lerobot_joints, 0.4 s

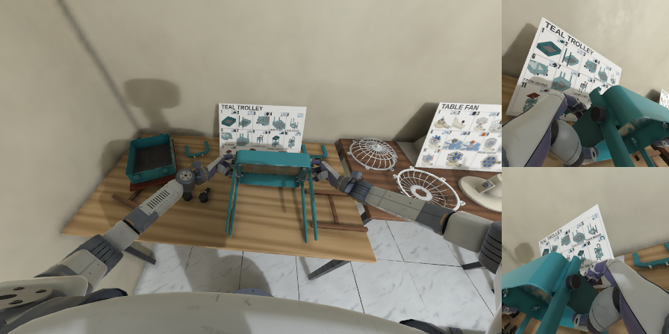R joints 54 54 -91 80 31 27 106, 593 -178 127, 5 94 -34, 99 0 13, 53, tips 13 14 124, 24 81 125, 7 82 125, -10 42 56, -22 42 51. L joints 21 35 -36 85 114 -24 -6, 594 94 126, 5 -94 -34, -99 -1 -13, 53, tips 12 -13 124, 23 -81 125, 7 -82 125, -10 -42 56, -22 -42 51. Torso joints 690. Base. Head 5 49. Camera 129 6 678, 65 5 -76, 8 -100 0
{"right_j1.pos": 54.1, "right_j2.pos": 54.2, "right_j3.pos": -90.9, "right_j4.pos": 80.4, "right_j5.pos": 30.6, "right_j6.pos": 27.0, "right_j7.pos": 106.3, "right_grip.pos": 55, "right_thumb_x.pos": 12.7, "right_thumb_y.pos": 13.8, "right_thumb_z.pos": 124.2, "right_index_x.pos": 24.0, "right_index_y.pos": 81.1, "right_index_z.pos": 125.1, "right_middle_x.pos": 6.6, "right_middle_y.pos": 82.3, "right_middle_z.pos": 124.8, "right_ring_x.pos": -10.1, "right_ring_y.pos": 42.4, "right_ring_z.pos": 56.0, "right_little_x.pos": -21.9, "right_little_y.pos": 41.6, "right_little_z.pos": 50.6, "left_j1.pos": 21.4, "left_j2.pos": 34.6, "left_j3.pos": -36.3, "left_j4.pos": 84.8, "left_j5.pos": 114.4, "left_j6.pos": -24.1, "left_j7.pos": -5.8, "left_grip.pos": 55, "left_thumb_x.pos": 12.1, "left_thumb_y.pos": -13.4, "left_thumb_z.pos": 124.2, "left_index_x.pos": 23.4, "left_index_y.pos": -80.8, "left_index_z.pos": 125.0, "left_middle_x.pos": 6.6, "left_middle_y.pos": -81.9, "left_middle_z.pos": 124.7, "left_ring_x.pos": -9.9, "left_ring_y.pos": -42.4, "left_ring_z.pos": 55.9, "left_little_x.pos": -21.9, "left_little_y.pos": -41.7, "left_little_z.pos": 51.0, "t1.pos": 689.8, "forward.pos": 0.0, "left.pos": 0.0, "turn_left.pos": 0.0, "pan.pos": 4.7, "tilt.pos": 49.2}

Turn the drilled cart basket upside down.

{"right_j1.pos": 54.2, "right_j2.pos": 60.9, "right_j3.pos": -85.0, "right_j4.pos": 92.2, "right_j5.pos": 32.3, "right_j6.pos": 22.7, "right_j7.pos": 100.9, "right_grip.pos": 39, "right_thumb_x.pos": 16.6, "right_thumb_y.pos": 34.6, "right_thumb_z.pos": 121.1, "right_index_x.pos": 23.1, "right_index_y.pos": 71.0, "right_index_z.pos": 124.1, "right_middle_x.pos": 6.3, "right_middle_y.pos": 73.1, "right_middle_z.pos": 123.1, "right_ring_x.pos": -10.3, "right_ring_y.pos": 42.7, "right_ring_z.pos": 55.7, "right_little_x.pos": -21.5, "right_little_y.pos": 41.6, "right_little_z.pos": 50.5, "left_j1.pos": 22.5, "left_j2.pos": 41.0, "left_j3.pos": -37.0, "left_j4.pos": 95.7, "left_j5.pos": 113.2, "left_j6.pos": -19.4, "left_j7.pos": -1.8, "left_grip.pos": 40, "left_thumb_x.pos": 16.3, "left_thumb_y.pos": -33.8, "left_thumb_z.pos": 121.3, "left_index_x.pos": 23.4, "left_index_y.pos": -70.7, "left_index_z.pos": 125.0, "left_middle_x.pos": 6.5, "left_middle_y.pos": -71.3, "left_middle_z.pos": 122.6, "left_ring_x.pos": -9.9, "left_ring_y.pos": -43.3, "left_ring_z.pos": 55.5, "left_little_x.pos": -21.7, "left_little_y.pos": -42.1, "left_little_z.pos": 50.7, "t1.pos": 690.3, "forward.pos": 0.0, "left.pos": 0.1, "turn_left.pos": 0.0, "pan.pos": 4.7, "tilt.pos": 49.2}
